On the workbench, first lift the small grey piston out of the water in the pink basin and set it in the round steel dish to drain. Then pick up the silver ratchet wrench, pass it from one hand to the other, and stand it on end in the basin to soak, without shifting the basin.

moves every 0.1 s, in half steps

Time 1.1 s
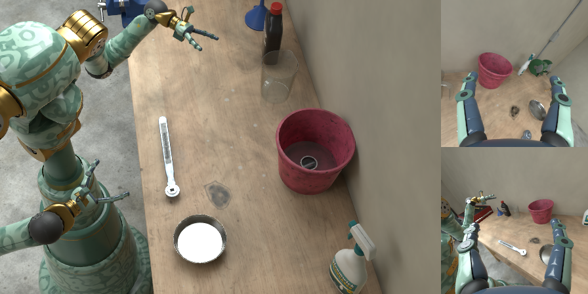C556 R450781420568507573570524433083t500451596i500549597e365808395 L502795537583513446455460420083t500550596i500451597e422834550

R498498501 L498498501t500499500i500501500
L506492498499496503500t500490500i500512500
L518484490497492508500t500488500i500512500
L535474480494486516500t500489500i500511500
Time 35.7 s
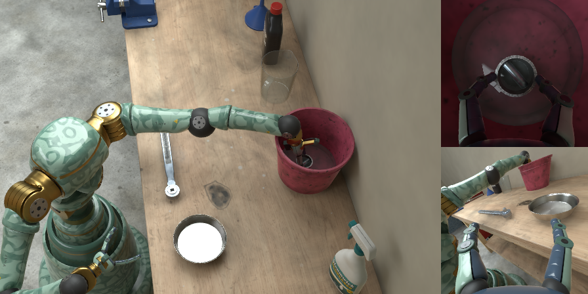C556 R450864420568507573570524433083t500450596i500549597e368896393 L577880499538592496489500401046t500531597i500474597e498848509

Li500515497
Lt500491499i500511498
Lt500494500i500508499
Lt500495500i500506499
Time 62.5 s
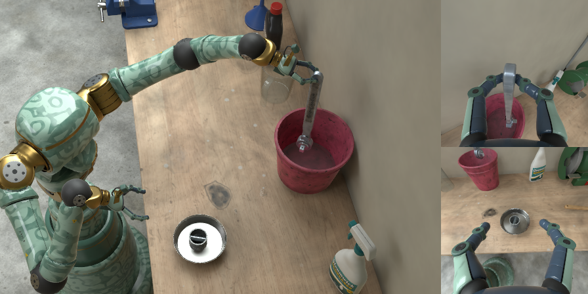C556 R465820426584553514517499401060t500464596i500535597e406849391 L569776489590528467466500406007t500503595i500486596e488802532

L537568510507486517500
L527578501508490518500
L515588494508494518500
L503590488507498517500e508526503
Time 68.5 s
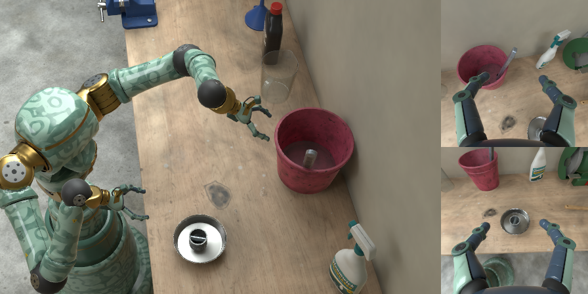C556 R465820426584553514517499401060t500464596i500535597e407849391 L539796468581558490488500401059t500536596i500465596e489800526

hold
hold
hold
hold
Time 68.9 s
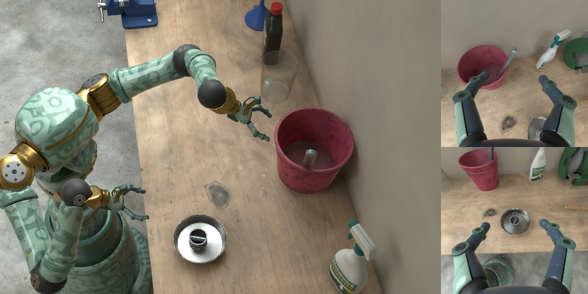C556 R465820426584553514517499401060t500464596i500535597e407849391 L539796468581558490488500401059t500536596i500465596e489800526

hold
hold
hold
hold
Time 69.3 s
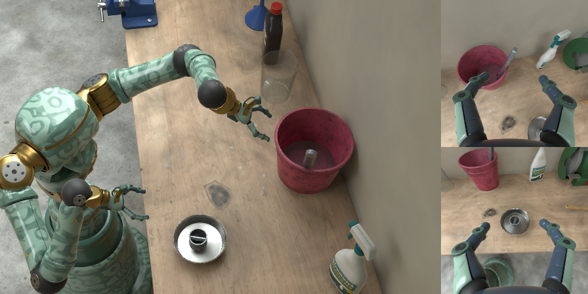C556 R465820426584553514517499401060t500464596i500535597e407849391 L539796468581558490487500401059t500536596i500465596e489800526

hold
hold
hold
hold
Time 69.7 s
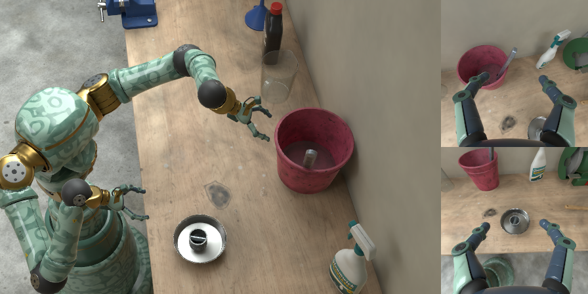C556 R465820426584553514517499401060t500464596i500535597e407849391 L539796468581558490487500401059t500536596i500465596e489800526

hold
hold
hold
hold
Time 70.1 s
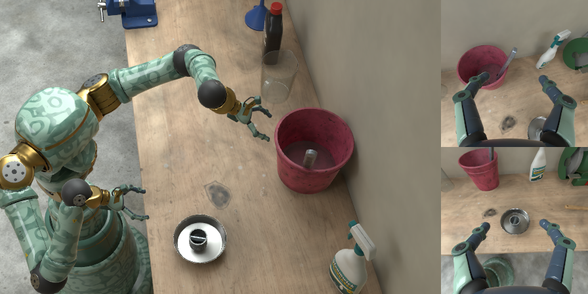C556 R465820426584553514517499401060t500464596i500535597e407849391 L539796468581558490487500401059t500536596i500465596e489800526

done
